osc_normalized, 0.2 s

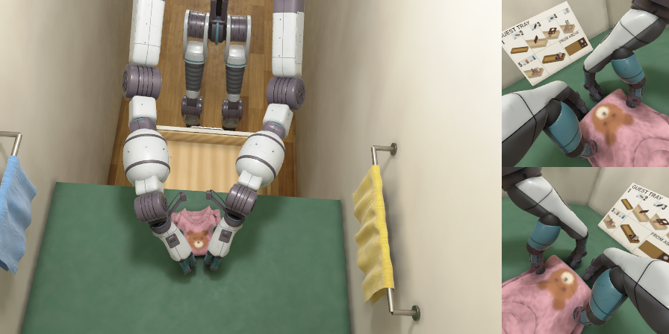R 869 -62 830, -13 11 -99, 87 49 -6, 64, tips 21 16 153, 30 100 154, 5 100 154. L 855 34 830, -9 -14 -99, -98 19 6, 64, tips 21 -15 153, 30 -100 155, 6 -100 155. Base. Camera 1339 0 2385, -46 9 -88, -2 99 11

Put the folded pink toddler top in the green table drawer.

[0.000, 0.000, 0.000, 0.000, 0.000, 0.000, -0.04, 0.000, 0.012, 0.007, 0.000, -0.014, 0.000, 0.000, -0.008, 0.000, 0.000, 0.000, 0.000, 0.000, 0.000, 0.000, -0.04, 0.000, -0.009, -0.001, 0.000, 0.008, 0.000, 0.005, 0.014, 0.000, 0.000, 0.000, 0.000]
